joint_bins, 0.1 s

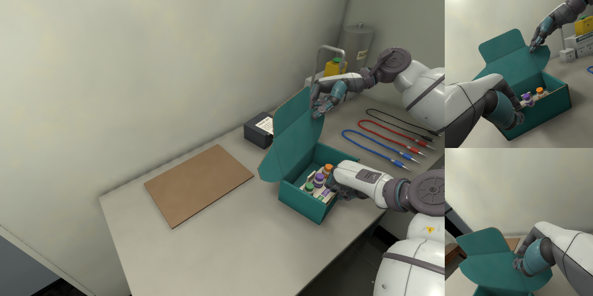R joints 80 15 -16 56 73 -71 14, 965 -89 1040, -19 80 -57, 98 21 -3, 0, tips 25 52 152, 25 69 155, 9 55 79. L joints 64 24 -48 112 5 -87 65, 764 18 938, 27 -12 -96, -95 -20 -25, 0, tips 21 -49 153, 25 -71 155, 9 -56 79. Torso joints 469. Base. Camera 581 455 1471, 66 -35 -67, -54 -84 -8

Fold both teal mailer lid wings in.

128 128 128 128 128 128 128 0 127 128 127 128 127 127 128 128 128 130 129 128 129 130 126 128 1 128 129 128 128 127 128 128 128 128 128 128 128 128
